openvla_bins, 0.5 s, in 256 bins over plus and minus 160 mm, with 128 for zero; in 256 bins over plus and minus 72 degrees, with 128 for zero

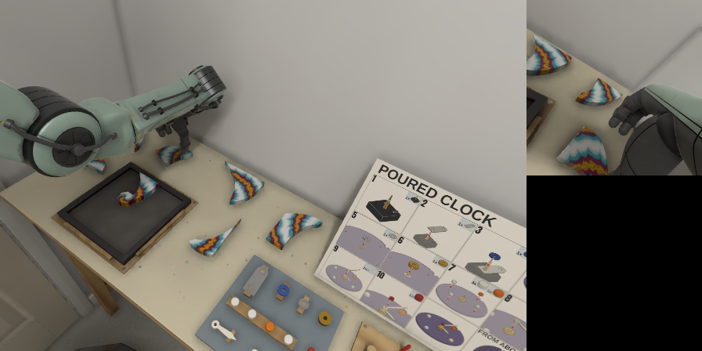R -255 -105 898, -12 67 73, -71 -58 41, 72, tips 20 11 149, 31 101 150, 8 101 150, -14 48 79. Base. Camera 666, 12 -68 -73

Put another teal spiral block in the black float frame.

113 153 135 128 130 131 159 128 128 128 128 128 128 128 128 128 128 128 128 128 128 128
